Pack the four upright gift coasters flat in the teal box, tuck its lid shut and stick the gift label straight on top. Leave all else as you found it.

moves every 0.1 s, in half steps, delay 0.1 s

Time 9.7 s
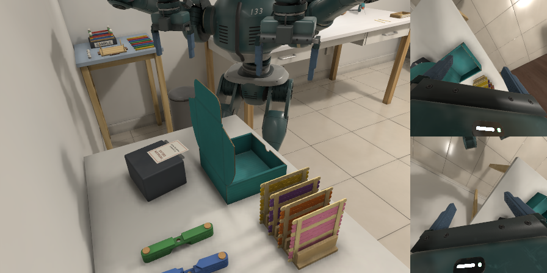C534 R473573479500600501591500458110e425529535 L545569413501600500591499458110e607526453

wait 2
B500502499
B500505497
B501507495
B501509494
B501511492
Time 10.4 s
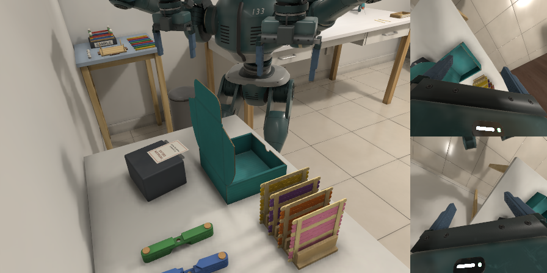C534 R475573478500600501590500457110e427529535 L546569411501600500590499457110e608526451

B501513491
B501515489
B501517488
B501520487
B501522486
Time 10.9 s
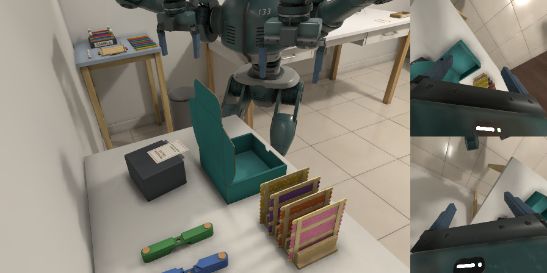C534 R479573477500600501588500453110e433529536 L547569407501600500589499454110e611526444

B502523484
B502525482
B502527481
B502528481
B502530480
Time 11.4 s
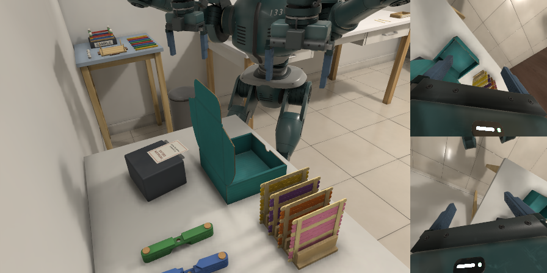C534 R485573475500600501585500448110e442529536 L549569401501600500586499449110e614526436

B503531478
B503533477
B503534477
B503536476
B503537475
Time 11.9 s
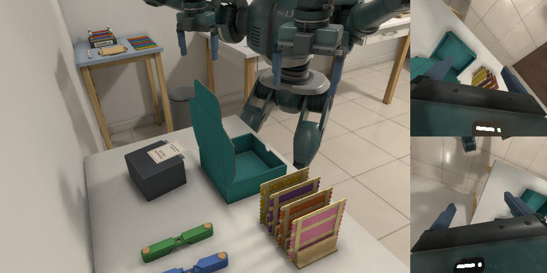C534 R495573471500600501580500440110e458529536 L552569391501600500581499441110e620526419

B503538474
B503538473
B503539473
B503540472
B504540472
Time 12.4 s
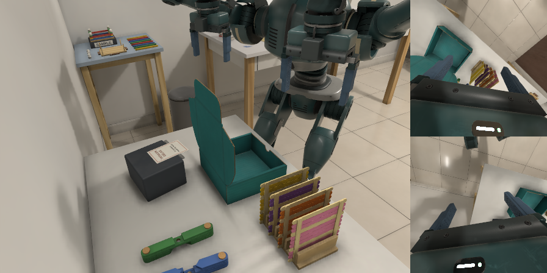C534 R504573466500600501574500433110e475529534 L553569381501600500574499433110e624526401

B504541472
B503541472
B503542471
B504541471
B504541472
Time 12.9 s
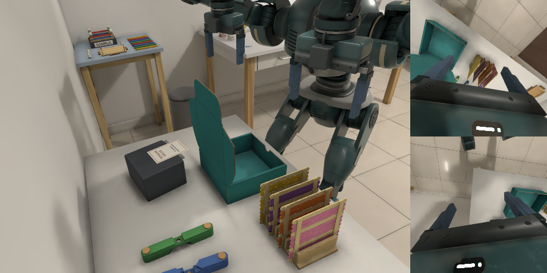C534 R514572459500600501566500425110e491529530 L553569370501600500567499426110e626526382

B503541472
B503541472
B504540472
B504540472
B503540473
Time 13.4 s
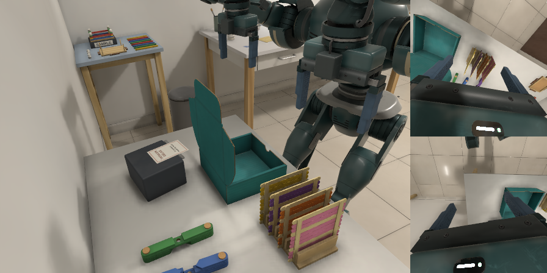C534 R522573451500600501558500419110e508529524 L552569358501600500559499419110e626526363

B503539473
B503537474
B503536475
B503536476
B503535476
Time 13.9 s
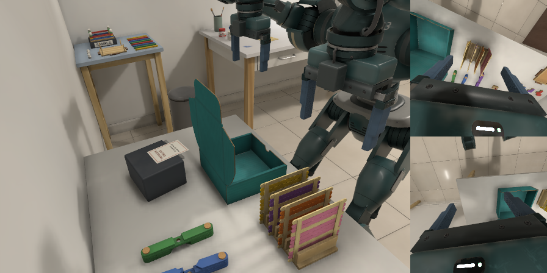C534 R530573443500600501550500414110e522529517 L551569348501600500551499414110e624526346

B503533477
B502531478
B502530479
B502529480
B502527482
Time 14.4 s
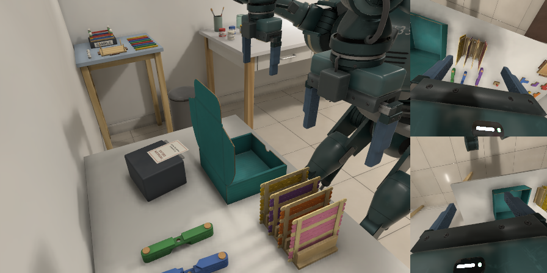C534 R535573437500600501543500410110e533529511 L548569340501600500544499410110e622526332

B502525483
B502524484
B502522485
B501520486
B501517488
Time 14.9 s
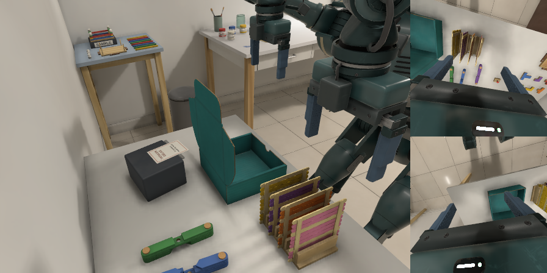C534 R539573431500600501538500407110e541529505 L546569333501600500538499408110e619526322

B501515489
B501513491
B501512492
B501510494
B500507495
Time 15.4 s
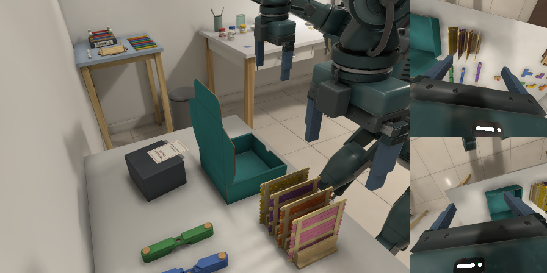C534 R541573428500600501535500406110e546529502 L545569330501600500535499406110e617526316

B500504497
B500502498
hold
hold
hold
R489504505494514495460 L498504504500514500478
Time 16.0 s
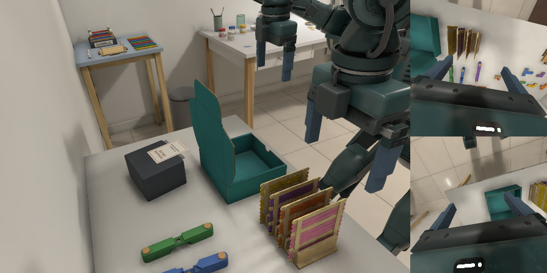C534 R541573427500600501534500406110e547529502 L545569330501600500535499406110e617526315

R475508509489534491460 L495510510500534500460
R452514517482560482460 L492516517500560500460
R435518521476580475460 L490522523500582500460e486514501
R425522524473592467460 L489526527500596500460e484514502
R421520526474596463460 L487528529500600500460e484516502
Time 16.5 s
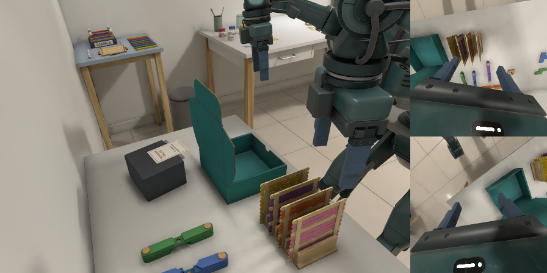C534 R532575431510599486494487401080e547535510 L543572333501600500495500400082e615528315

R419520528479598456460 L487528529500602500460e484518502
R421520526481594450460 L487528529500604500460e484520502
R429518523483580452500 L487528529500604502467e481518504
R442512520484564460500 L487528529500604502500
R465506512491540475500 L489528529500604500500
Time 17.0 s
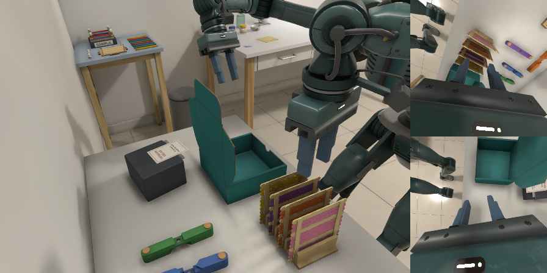C534 R512581437522586454417492444035e548545519 L540580340500600500416500445037e610533316

R481504506495520487500 L487528527500604500500
L487528527500604500500e481516508
L487528529500604500500e481514510
L489526529500604502500e481514510
L487526527500602502500
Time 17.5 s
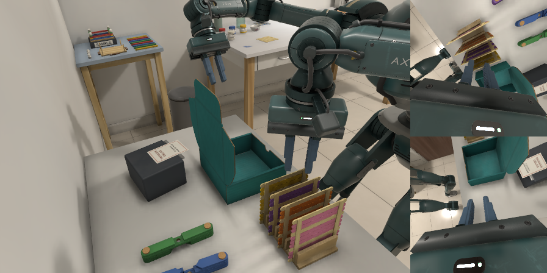C534 R506582439523581445408500462022e549547520 L536588349501600500411501545022e604539318

L489524525500592502500
L490522521500578500500
L492514515500552500500
L497508508500528500500
L500502502500512500500
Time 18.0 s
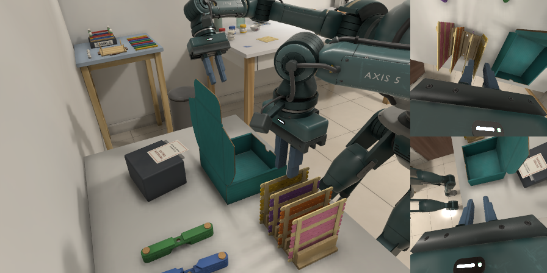C534 R506582439523581446408500462022e549547520 L534593354500600500456500590022e600543320

L500500500
hold
hold
L500512500e502498498
L500524500
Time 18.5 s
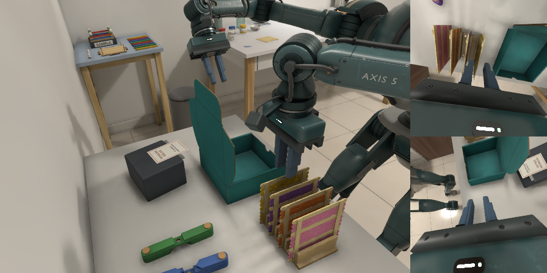C534 R506582439523581446408500462022e549547520 L534594354500600500461500592022e600544320

L500532500500502500500
L500536500500502500478
L500526500
L500512500
hold
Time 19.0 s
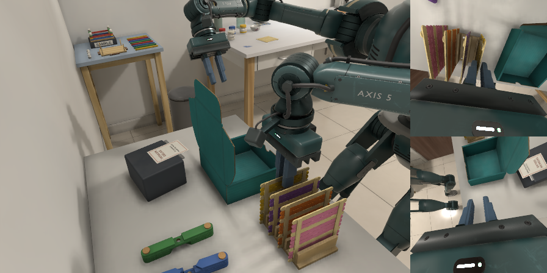C534 R506582439523581446408500462022e549547520 L534601354500600500462500593003e600547319

hold
hold
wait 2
L500484502
L500464504502500502500
L498436504502498502500
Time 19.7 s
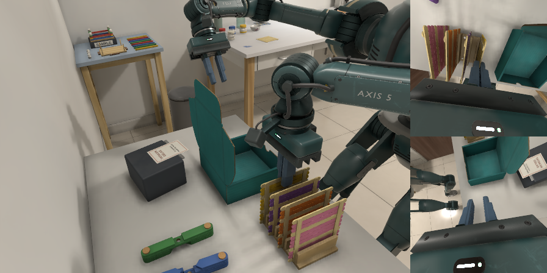C534 R506582439523581446408500462022e549547520 L534599354501600499462501592001e600545319

L497420508502494502500e503460512
L492426521504478504500
L484448535503460506500
L475476550505442511500
L470496559507430513500
